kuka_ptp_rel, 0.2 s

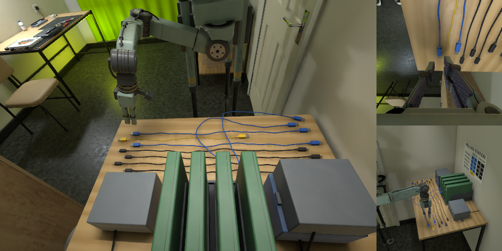R joints 103 110 -83 108 96 -92 100, 538 -399 108, -2 -26 -97, 100 -9 0, 21. Torso joints 588. Camera 1054 -142 592, -67 -5 -74, 5 99 -11

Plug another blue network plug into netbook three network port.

PTP_REL {A1 -0.48, A2 -0.89, A3 -1.27, A4 0.18, A5 -0.91, A6 0.26, A7 0.87}
